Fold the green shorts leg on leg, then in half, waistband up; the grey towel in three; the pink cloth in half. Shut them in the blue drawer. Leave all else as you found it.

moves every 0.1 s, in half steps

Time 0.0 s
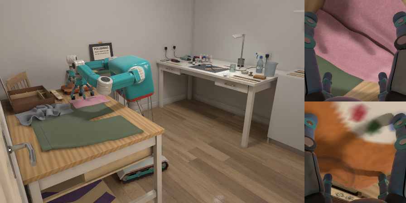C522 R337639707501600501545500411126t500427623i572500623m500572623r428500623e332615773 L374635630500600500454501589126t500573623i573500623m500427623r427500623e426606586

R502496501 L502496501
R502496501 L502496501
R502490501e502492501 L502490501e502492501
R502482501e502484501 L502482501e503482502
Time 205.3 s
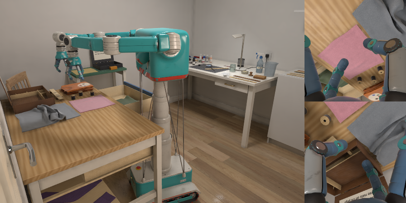C522 R350590624498600498428497431037t500475623i592500613m500525623r404500608e404543675 L384590579497600498427497431037t500525623i594500610m500475623r408500612e450540547

hold
R502504501e500508500 L502502501e500506500
R502514501e501526498 L502514501e500514500
R502528501e501544498 L502528501e498526499
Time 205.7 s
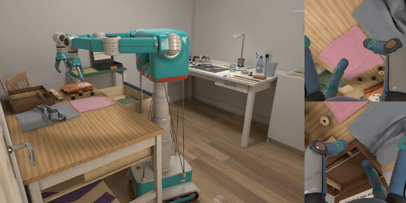C522 R350591624498600498428497431037t500475623i592500613m500525623r404500608e404546675 L384591579497600498427497431037t500525623i594500610m500475623r408500612e450541547

R502538501e501554498 L502538501e499534498
R502550501e501560498 L502548501e499542498
R502544501e498552499 L502542501e499540498
R502540501e498552499 L504542501e499540498
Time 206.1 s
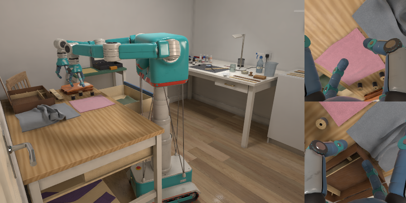C522 R350602624498600498428497431037t500475623i592500613m500525623r404500608e404557674 L384601579497600498427497431037t500525623i594500610m500475623r408500612e450549546

R502538501e498552499 L502538501e499540498
R502540501e498552499 L502538501e499540498
R502538501e498550499 L502538501e497540497
R502536501e498548499 L502536501e497538497
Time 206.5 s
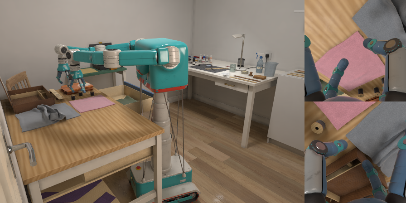C522 R350610624498600498428497431037t500475623i592500613m500525623r404500608e404569674 L384609579497600498427497431037t500525623i594500610m500475623r408500612e449558545

R502536501e498548499 L502536501e497538497
R502536501e498546501 L502536501e497538497
R502532501e496544501 L502534501e497536497
R501536502e496548501 L502536501e497540497
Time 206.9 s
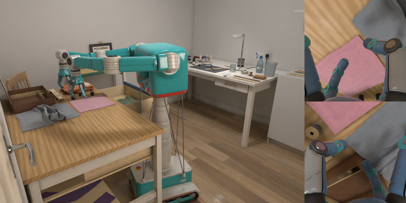C522 R350619624498600498428497431037t500475623i592500613m500525623r404500608e403579675 L384619579497600498427497431037t500525623i594500610m500475623r408500612e449566544

R501536502e496548499 L502536501e497540497
R502534501e498546499 L502532501e497534497
R502528501e496542499 L502528501e497530497
R502530501e496544499 L502530501e497532495
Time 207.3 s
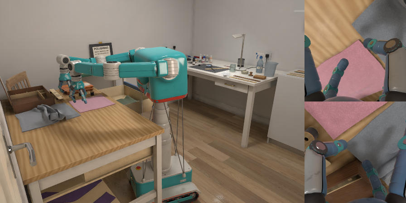C522 R350626624498600498428497431037t500475623i592500613m500525623r404500608e403588675 L384626579497600498427497431037t500525623i594500610m500475623r408500612e448573543

R502530501e496546499 L502530499e495534494
R502524501e496544499 L502524499e495530494
R502510501e497532497 L502512501e497520497
hold
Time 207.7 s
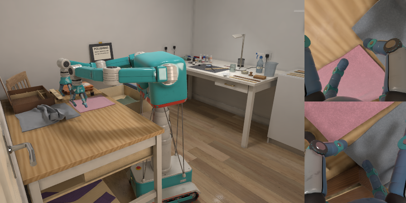C522 R350632624498600498428497431037t500475623i592500613m500525623r404500608e402597674 L384632579497600498427497431037t500525623i594500610m500475623r408500612e447579542

L502494501
hold
R502500501 L502500501
hold
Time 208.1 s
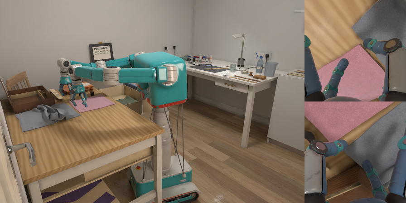C522 R350632624498600498428497431037t500475623i592500613m500525623r404500608e402597674 L384632579497600498427497431037t500525623i594500610m500475623r408500612e447579542

R499502498 L500504500
R493510494 L494510498
R486520492 L486520498
R483528488499502502500 L482528497498498499500
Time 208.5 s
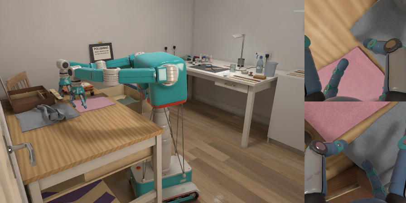C522 R349635623498600498428497431037t500475623i592500613m500525623r404500608e402597672 L382635579497600498427497431037t500525623i594500610m500475623r408500612e447581544

R481530486 L480530496
R479530485 L480530498
R479528485 L480528496
R483526487 L482524497
